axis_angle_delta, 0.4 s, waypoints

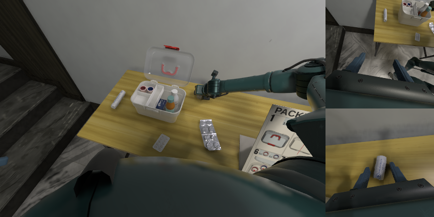R 570 -417 775, 59 -19 -78, -40 -91 -8, 56. L 377 350 988, 45 -45 -77, -71 -71 1, 80. Base. Head -19 51. Camera 101 -25 1348, 59 -21 -78, -33 -94 0

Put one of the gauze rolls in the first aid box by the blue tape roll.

right position: 0.6 -0.2 -0.8; rotation: -0.33 -0.15 -0.93 0.6; gripper: 1.9
left position: 0.0 0.0 0.0
base: 0.0 0.0 0.0
